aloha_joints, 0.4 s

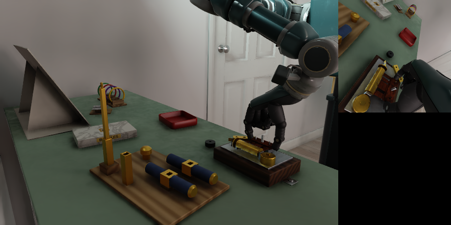R joints 105 4 -116 105 -77 100 6, 402 8 898, 0 0 -100, -2 -100 0, 34, tips 15 13 125, 15 81 126, 7 44 74, -10 40 66, -22 39 59. Torso joints 659. Base. Camera 905 354 1143, -55 -79 -29, -82 58 -2
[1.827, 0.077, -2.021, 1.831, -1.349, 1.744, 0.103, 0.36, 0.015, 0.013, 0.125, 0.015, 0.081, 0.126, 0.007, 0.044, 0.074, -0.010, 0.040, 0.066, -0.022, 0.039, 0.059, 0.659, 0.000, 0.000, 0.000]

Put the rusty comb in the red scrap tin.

[1.844, 0.084, -2.005, 1.840, -1.334, 1.753, 0.101, 0.18, 0.016, 0.032, 0.121, 0.017, 0.058, 0.121, 0.007, 0.044, 0.069, -0.010, 0.040, 0.061, -0.021, 0.039, 0.056, 0.659, 0.000, 0.000, 0.000]
